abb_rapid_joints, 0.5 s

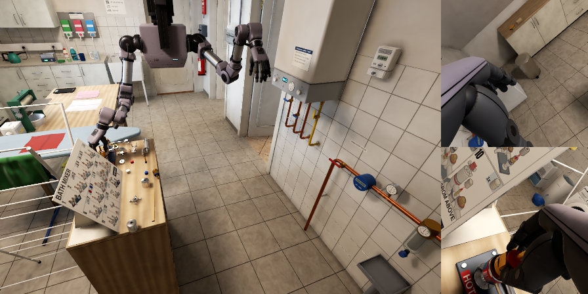R joints 6 13 90 -14 -71 51, 494 -429 111, 0 1 -100, 67 -74 -1, 24, tips 15 27 124, 22 66 126, 5 65 125, -12 41 57, -28 39 52. L joints 57 26 95 27 -115 3, 592 425 530, 0 0 -100, -100 0 0, 96, tips 15 12 123, 26 -105 124, 5 -106 125, -16 -106 122, -40 -102 103. Torso joints 765. Base. Camera 1602 -21 831, -80 22 -57, 25 97 3
T_ROB_R: MoveAbsJ [6.1,13.1,89.5,-14.4,-71.1,51.0], vmax, fine, tool0;
T_ROB_R: g_MoveTo 23.8;
T_ROB_R: Set_thumb [15.2,26.9,124.3];
T_ROB_R: Set_index [22.2,66.1,125.5];
T_ROB_R: Set_middle [5.0,65.3,124.7];
T_ROB_R: Set_ring [-11.6,41.2,56.8];
T_ROB_R: Set_little [-27.6,39.5,51.8];
T_ROB_L: MoveAbsJ [56.9,26.4,95.2,27.3,-114.5,2.5], vmax, fine, tool0;
T_ROB_L: g_MoveTo 96.0;
T_ROB_L: Set_thumb [15.0,12.0,123.1];
T_ROB_L: Set_index [25.9,-105.4,124.4];
T_ROB_L: Set_middle [5.0,-106.2,125.3];
T_ROB_L: Set_ring [-16.1,-106.3,121.7];
T_ROB_L: Set_little [-39.7,-102.0,103.2];
Set_torso [764.6];
Set_base [0.0,0.0,0.0];

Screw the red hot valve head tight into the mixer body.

T_ROB_R: MoveAbsJ [20.1,6.6,70.3,-30.6,-93.0,93.1], vmax, fine, tool0;
T_ROB_R: g_MoveTo 9.1;
T_ROB_R: Set_thumb [17.0,43.8,120.0];
T_ROB_R: Set_index [21.3,58.0,123.3];
T_ROB_R: Set_middle [5.0,58.6,122.7];
T_ROB_R: Set_ring [-11.5,41.6,56.5];
T_ROB_R: Set_little [-27.4,39.8,51.4];
Set_base [0.1,0.0,0.0];
